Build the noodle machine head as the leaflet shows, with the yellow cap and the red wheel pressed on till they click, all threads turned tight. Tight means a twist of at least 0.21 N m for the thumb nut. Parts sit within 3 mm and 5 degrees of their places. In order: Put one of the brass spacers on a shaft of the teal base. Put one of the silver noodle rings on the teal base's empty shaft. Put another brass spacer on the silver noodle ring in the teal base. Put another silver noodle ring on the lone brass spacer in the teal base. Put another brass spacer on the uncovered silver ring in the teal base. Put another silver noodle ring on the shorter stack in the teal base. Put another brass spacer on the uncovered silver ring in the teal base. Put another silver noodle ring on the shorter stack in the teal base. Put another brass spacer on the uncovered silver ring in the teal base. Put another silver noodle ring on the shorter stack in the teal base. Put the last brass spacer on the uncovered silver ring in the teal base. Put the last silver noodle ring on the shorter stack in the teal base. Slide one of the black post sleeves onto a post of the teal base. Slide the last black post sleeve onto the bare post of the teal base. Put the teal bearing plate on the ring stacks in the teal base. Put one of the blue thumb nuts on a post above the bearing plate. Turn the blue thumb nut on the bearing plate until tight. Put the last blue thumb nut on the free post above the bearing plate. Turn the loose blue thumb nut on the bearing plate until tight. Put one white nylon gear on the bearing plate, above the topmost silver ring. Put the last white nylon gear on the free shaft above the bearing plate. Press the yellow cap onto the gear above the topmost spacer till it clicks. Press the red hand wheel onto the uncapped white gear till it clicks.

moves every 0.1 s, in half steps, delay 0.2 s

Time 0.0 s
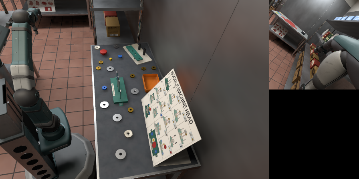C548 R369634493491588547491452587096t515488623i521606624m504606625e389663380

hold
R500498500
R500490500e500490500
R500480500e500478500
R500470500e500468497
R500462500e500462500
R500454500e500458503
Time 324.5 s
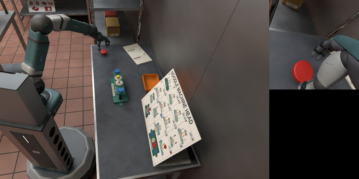C548 R453706544500600500557500582069t515505624i524589626m507588625e395614454

R498528501
R500532500
R500528500
R500516500
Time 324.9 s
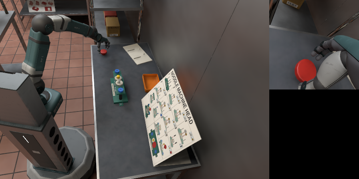C548 R453710545499600500557500582069t515505624i524589626m507588625e396615455

hold
hold
Rt500506500i500495500m500494500
Rt500512500i500488500m500488500
Rt500512500m500488500
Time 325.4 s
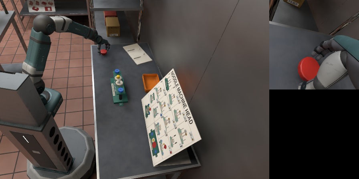C548 R453713545500600500557500582069t515505624i524589626m507588625e397616456

Rt500501500i499500500m500499500
Rt500506499i499499499m500498499
Rt501516498i499494499m500494498
Rt501523496i500489499m499489497
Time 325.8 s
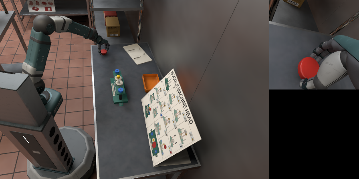C548 R453713545500600500557500582053t515512625i524581626m507580626e397616456

hold
Rt501523496i499487499m500486497
Ri499487498m500486497
hold
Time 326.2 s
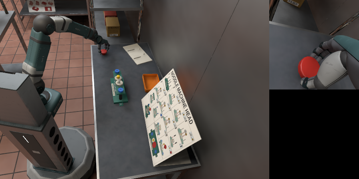C548 R453713545500600500557500582049t515515624i524579625m506579625e397616456

Rt502524495
hold
R500496500
R500474500
R502448496
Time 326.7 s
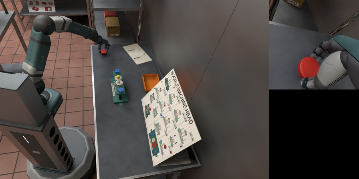C548 R453713545499600500557500582049t515515624i524578625m506578625e397616456

R507434481500502500500
R513434463500506500500
R523446438500510500500
R529462417500514500500
